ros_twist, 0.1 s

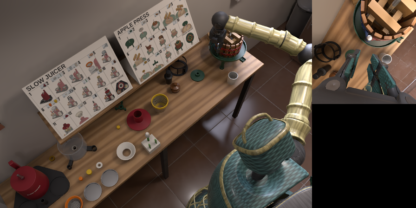R 772 -382 1002, 5 -7 -100, -88 -48 -1, 32. Base. Camera -47 446 2323, 45 -22 -87, -52 -85 -5

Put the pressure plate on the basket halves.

twist: {linear: {x: -0.080, y: 0.116, z: -0.007}, angular: {x: -0.23, y: -0.18, z: 0.97}}
gripper: {position: 0.060}
cmd_vel: {linear: {x: 0.000, y: 0.000}, angular: {z: 0.00}}
